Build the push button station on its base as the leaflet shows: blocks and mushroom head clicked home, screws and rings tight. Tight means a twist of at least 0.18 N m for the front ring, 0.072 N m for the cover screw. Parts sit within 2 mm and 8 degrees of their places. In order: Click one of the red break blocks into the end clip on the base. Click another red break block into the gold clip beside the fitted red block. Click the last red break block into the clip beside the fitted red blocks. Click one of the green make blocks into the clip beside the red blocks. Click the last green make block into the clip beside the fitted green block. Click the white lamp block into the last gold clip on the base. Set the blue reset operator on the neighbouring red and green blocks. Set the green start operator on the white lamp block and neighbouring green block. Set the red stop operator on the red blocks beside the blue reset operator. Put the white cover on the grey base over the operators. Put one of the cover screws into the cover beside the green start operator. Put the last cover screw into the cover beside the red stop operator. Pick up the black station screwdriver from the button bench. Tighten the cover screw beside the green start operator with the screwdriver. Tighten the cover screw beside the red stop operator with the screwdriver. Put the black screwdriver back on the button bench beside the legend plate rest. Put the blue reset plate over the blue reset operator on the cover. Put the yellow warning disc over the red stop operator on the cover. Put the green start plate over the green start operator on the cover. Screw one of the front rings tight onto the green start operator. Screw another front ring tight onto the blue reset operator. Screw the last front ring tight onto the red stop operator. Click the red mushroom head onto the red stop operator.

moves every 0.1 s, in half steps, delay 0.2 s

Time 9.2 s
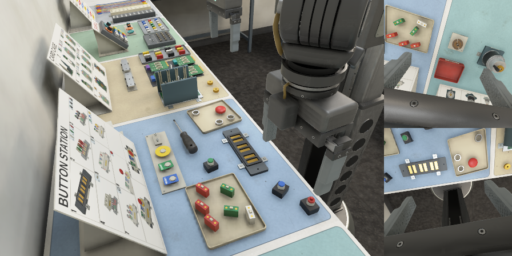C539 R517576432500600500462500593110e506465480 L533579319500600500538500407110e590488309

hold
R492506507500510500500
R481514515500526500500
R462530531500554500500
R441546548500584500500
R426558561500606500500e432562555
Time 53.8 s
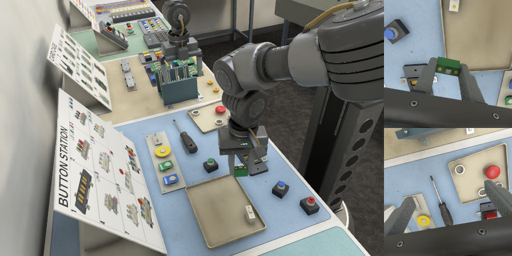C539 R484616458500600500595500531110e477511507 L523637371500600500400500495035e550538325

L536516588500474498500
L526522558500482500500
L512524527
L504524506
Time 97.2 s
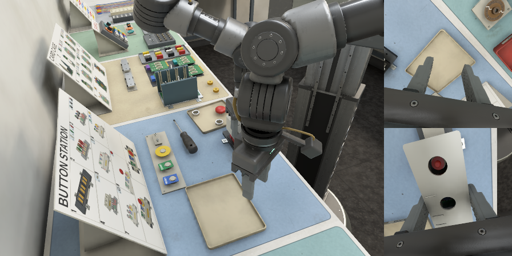C539 R530638406499600500595500531058e477541410 L524615337500600500435500424046e581523332

R500540500
R500538500
R500524500
hold
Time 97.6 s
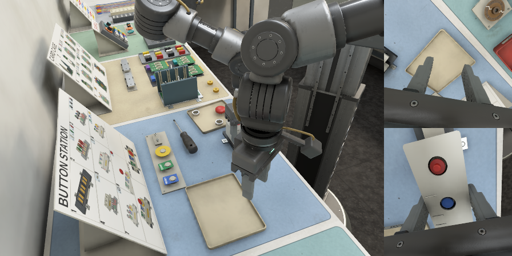C539 R530644406500600500595500531058e476547412 L525615337500600500435500424046e581523332

hold
R500500500500500500500
hold
hold
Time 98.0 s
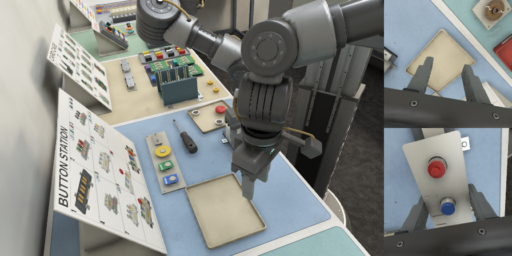C539 R530647406500600500595500531058e476549412 L525615337500600500435500424046e581523332

hold
R500500500500500500518
hold
R502500502
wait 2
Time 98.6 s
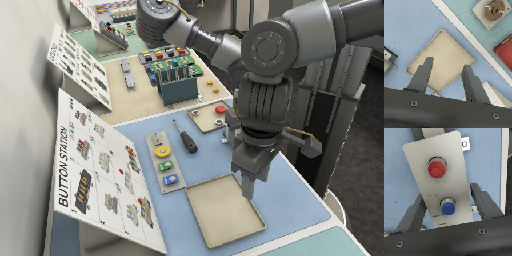C539 R530647406500600500595500531069e476549413 L525615337500600500435500424046e581523332

R500484500
R500464500
R500438498
R498420500500498500460
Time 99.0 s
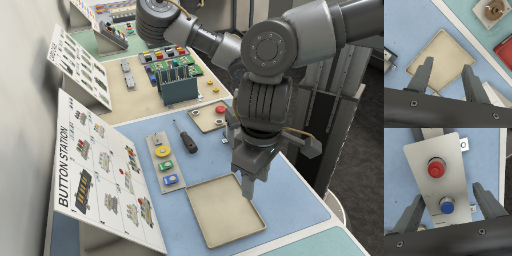C539 R530645406500600500595500531076e476549412 L524615337500600500435500424046e581523332

R474422506500498500460
R443442514500500500460
R407468520500502500460
R383488526500500500470e421472614
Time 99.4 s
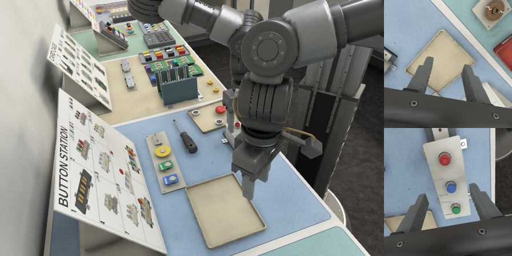C539 R527631407500600499595500532059e474536412 L525615337500600500435500424046e581523332

R370498531
R370498529
R370500529
R372502527
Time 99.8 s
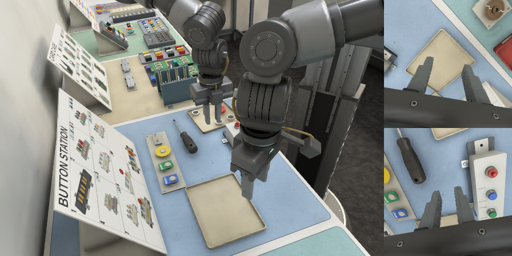C539 R503628412500600499595500532021e459529434 L524615337500600500435500424046e581523332

R372510529e477494602
R374522529
R385546524500502502500
R407572520
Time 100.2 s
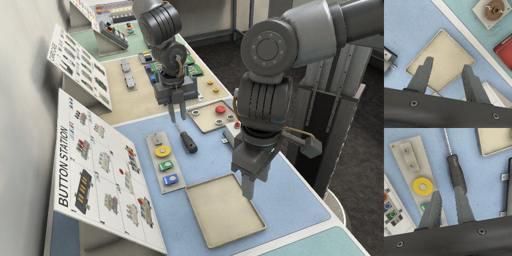C539 R477629417500600499595500532021e450528460 L525615337500600500435500424046e581523332

R443574512
R474560506
R496536500
R502514500
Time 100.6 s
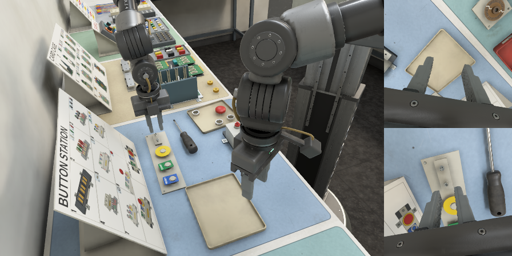C539 R460642421500600500595500531021e449535468 L524615337500600500435500424046e581523332

hold
hold
hold
R500512498
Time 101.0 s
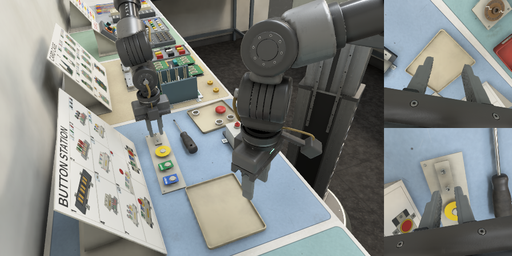C539 R460645421500600500595500531021e449538468 L525615337500600500435500424046e581523332

R500524498
R500532498
R500530498
R502520500
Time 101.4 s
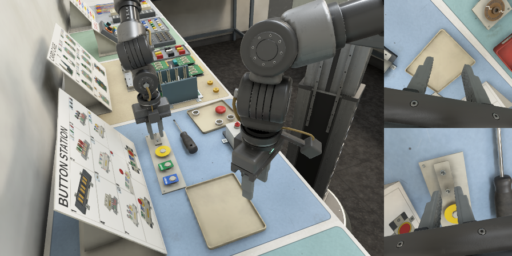C539 R459648420500600500595500531021e449539467 L524615337500600500435500424046e581523332

hold
hold
R500498500500500500478
hold
hold
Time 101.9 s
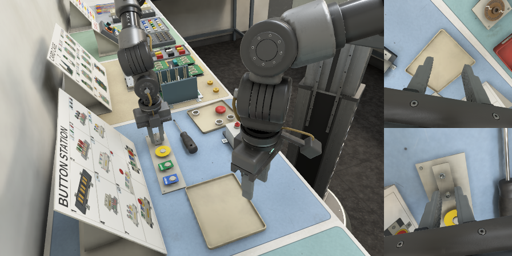C539 R460652420500600500595500531021e449542466 L524615337500600500435500424046e581523332

hold
hold
hold
hold
